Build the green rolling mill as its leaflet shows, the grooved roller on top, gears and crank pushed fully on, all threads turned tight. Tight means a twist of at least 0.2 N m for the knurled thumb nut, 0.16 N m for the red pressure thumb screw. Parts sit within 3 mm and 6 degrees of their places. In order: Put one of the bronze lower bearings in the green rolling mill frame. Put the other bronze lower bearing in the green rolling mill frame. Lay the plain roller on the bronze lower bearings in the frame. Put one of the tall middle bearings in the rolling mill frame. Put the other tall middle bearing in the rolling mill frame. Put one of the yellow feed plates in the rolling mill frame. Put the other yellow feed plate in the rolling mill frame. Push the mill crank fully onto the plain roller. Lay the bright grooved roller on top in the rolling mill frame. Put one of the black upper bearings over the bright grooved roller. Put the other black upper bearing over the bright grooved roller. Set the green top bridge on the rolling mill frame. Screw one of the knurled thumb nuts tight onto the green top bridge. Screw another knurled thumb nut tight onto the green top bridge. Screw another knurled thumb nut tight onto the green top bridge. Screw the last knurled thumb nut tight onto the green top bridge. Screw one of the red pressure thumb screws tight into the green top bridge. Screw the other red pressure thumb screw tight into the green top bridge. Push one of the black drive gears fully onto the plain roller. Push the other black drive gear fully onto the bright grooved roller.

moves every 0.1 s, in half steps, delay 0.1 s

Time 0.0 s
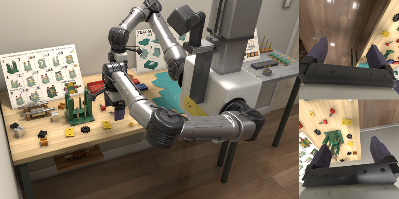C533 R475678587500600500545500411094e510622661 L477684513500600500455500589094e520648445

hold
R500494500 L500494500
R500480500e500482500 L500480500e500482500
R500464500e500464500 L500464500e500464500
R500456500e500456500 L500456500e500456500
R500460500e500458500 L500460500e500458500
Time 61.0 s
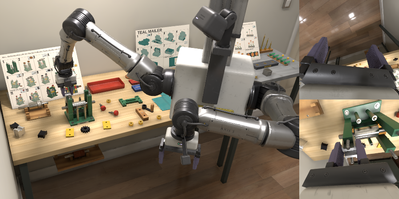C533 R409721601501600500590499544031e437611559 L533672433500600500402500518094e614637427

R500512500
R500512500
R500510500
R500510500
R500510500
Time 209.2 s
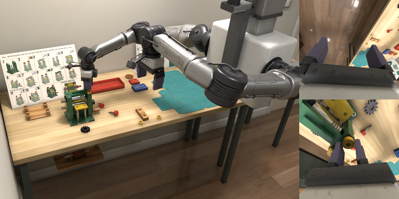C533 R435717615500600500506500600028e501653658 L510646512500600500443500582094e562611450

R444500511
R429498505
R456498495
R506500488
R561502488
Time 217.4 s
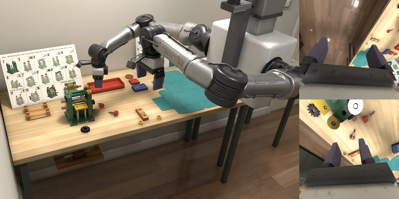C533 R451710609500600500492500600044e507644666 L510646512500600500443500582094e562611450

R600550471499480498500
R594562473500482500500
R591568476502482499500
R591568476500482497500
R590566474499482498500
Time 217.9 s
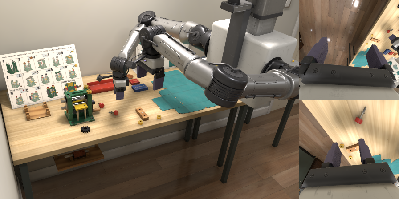C533 R478723602500600500473500596044e510643669 L510646512500600500443500582094e562611450

R588566475500482500500
R584564476500484500500
R578558478499486498500
R560544484499488498500
R539528489500492500500
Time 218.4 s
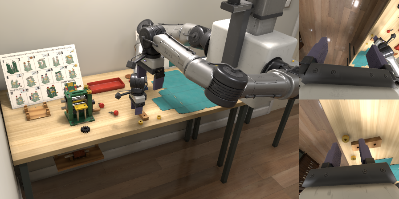C533 R501741596501600500459500591044e510655667 L510646512500600500443500582094e562611450

R518514494
hold
hold
hold
hold
R498518501
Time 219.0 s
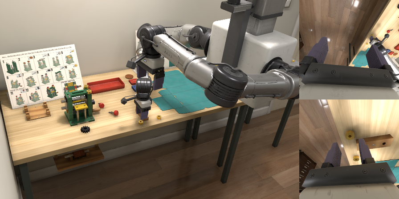C533 R507745594501600500456500590044e510659666 L510646512500600500443500582094e562611450

R498536501
R501548502e498524487
R500548500
R500538500
R502528499
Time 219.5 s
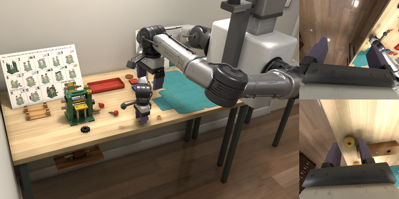C533 R506754594501600500456500590044e510664663 L510646512500600500443500582094e562611450

R500514500
hold
hold
R500500500500500500471
hold
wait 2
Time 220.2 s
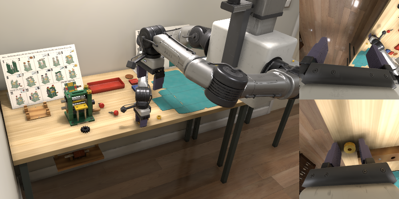C533 R506758594501600500456500590044e511666662 L510646512500600500443500582094e562611450

hold
hold
hold
hold
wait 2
R494484499
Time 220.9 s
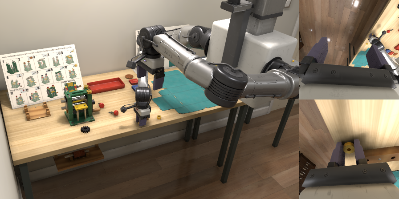C533 R507758594501600500456500590025e511666662 L510646512500600500443500582094e562611450

R486468501500502500500
R461456501500506500500
R440448499500510500500
R422438498500512500500
R410434499500514500500
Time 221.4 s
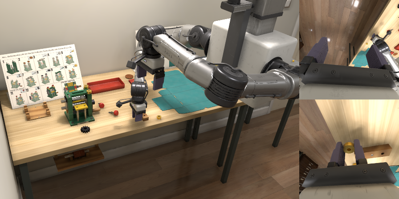C533 R499749594501600500459500591025e509661664 L510646512500600500443500582094e562611450

R407432498500514500500
R407432498500514500500
R406432497500516500500
R406434497500516500500
R406432497501514502500
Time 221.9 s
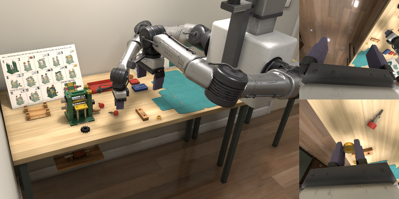C533 R474730593501600500472501596025e506654663 L510646512500600500443500582094e562611450

R406434499501514502500
R403438499500516500500
R399446497500518500500
R393456496501518502500
R392470497501518502500
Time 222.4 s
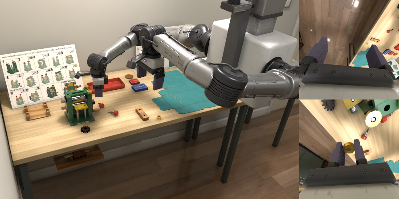C533 R448713593501600499487501599025e499656655 L510646512500600500443500582094e562611450

R390484498501518502500
R392494497500516503500
R409502497500514503500
R429508497501512502500
R457518499
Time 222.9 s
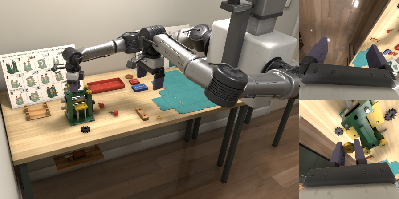C533 R419709592501600499503501600025e489660635 L510646512500600500443500582094e562611450

R480524500502502503500
R494520502
hold
hold
hold
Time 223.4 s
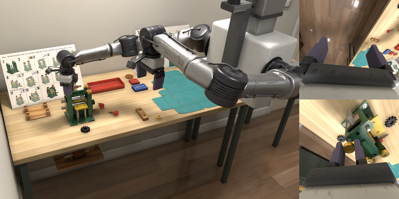C533 R413713591500600499506501600025e486661628 L510646512500600500443500582094e562611450

hold
R501504502
R501510502500502497500
R501512502
R499510498
R498510501
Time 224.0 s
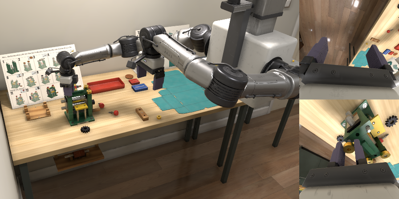C533 R414714592501600500506500600025e486661627 L510646512500600500443500582094e562611450

R498512501
R500510500
R500504500
hold
hold
